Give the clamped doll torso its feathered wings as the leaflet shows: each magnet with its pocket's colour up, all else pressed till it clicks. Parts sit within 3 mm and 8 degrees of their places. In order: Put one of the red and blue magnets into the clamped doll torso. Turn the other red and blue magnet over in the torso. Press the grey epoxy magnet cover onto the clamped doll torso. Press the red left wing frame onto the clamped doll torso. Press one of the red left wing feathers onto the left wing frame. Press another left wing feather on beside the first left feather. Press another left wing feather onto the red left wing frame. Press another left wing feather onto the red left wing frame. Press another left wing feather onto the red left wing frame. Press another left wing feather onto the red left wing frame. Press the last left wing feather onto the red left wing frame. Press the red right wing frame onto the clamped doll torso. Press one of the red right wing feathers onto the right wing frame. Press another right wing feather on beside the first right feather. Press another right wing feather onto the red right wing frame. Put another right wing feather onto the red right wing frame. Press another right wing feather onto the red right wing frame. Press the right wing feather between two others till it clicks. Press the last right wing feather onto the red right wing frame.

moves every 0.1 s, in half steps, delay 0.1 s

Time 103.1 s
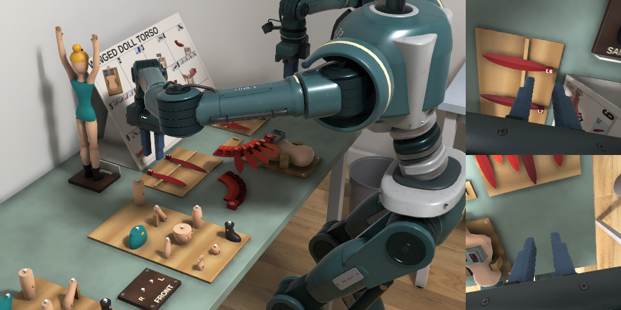C530 R541693679500600500547500588021e595645731 L453712612501600500413501550026e479645542

L492534499
L496524501
hold
hold
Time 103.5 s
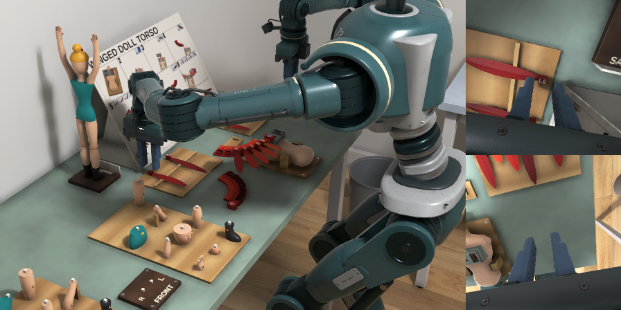C530 R541693679500600500547500588021e595645731 L451719612500600500412500547026e479648544

hold
L499506496500498500500
L499512494
L499516496
L500514498
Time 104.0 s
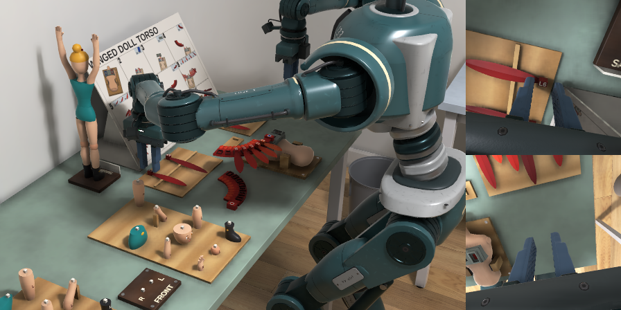C530 R541693679500600500547500588021e595645731 L451720611500600500412500547026e479649544

hold
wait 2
L500500500500500500497
hold
hold
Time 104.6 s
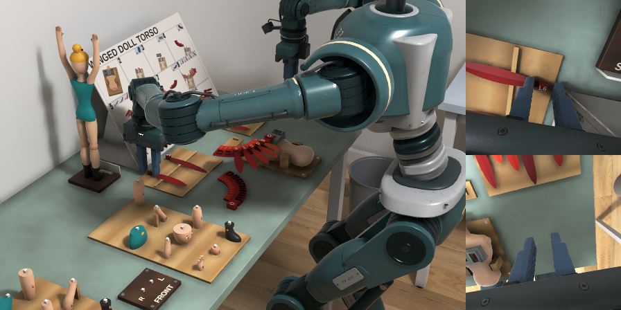C530 R541693679500600500547500588021e595645731 L451722611500600500412500547026e480649544

hold
L500500500500500500497
hold
L500500500500500500497
